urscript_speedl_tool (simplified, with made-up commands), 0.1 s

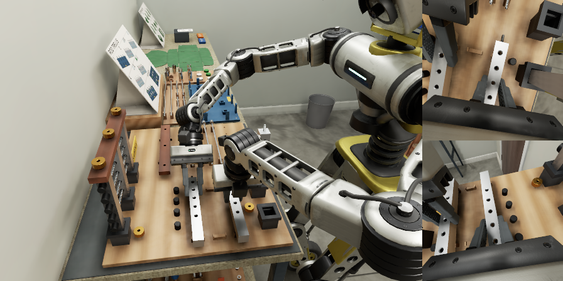R -50 521 516, 6 71 -70, -99 -4 -13, 24. L 54 524 498, -4 97 26, 99 0 13, 24. Base. Camera 1419, 0 57 82, 100 1 0

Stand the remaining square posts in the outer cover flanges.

right: speedl(in_tool([0.056, 0.004, -0.071, 0.00, 0.00, 0.00]), a=5)
right: rq_move(254)
left: speedl(in_tool([0.023, -0.001, -0.087, 0.00, 0.00, 0.00]), a=5)
left: rq_move(255)
set_base([0.000, 0.000, 0.00])
